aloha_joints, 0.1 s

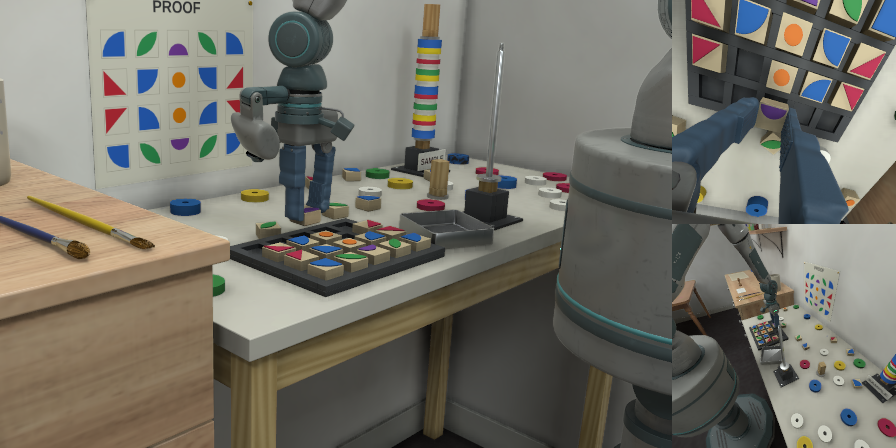R joints -20 46 108 0 26 28, 524 176 58, 0 0 -100, 14 99 0, 32. Torso joints 229. Base. Camera -150 1013 348, 56 -78 -28, -80 -59 4
[-0.343, 0.807, 1.879, -0.002, 0.451, 0.483, 0.35, 0.229, 0.000, 0.000, 0.000]

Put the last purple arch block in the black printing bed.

[-0.343, 0.844, 1.868, -0.004, 0.427, 0.475, 0.24, 0.229, 0.000, 0.000, 0.000]
